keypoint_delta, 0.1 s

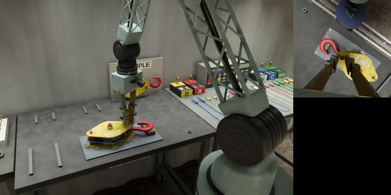R -80 592 970, 0 100 0, -63 0 -77, 29. Camera 694, 0 44 90, 100 -1 0

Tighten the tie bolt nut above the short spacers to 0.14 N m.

R500500500495500504505500496
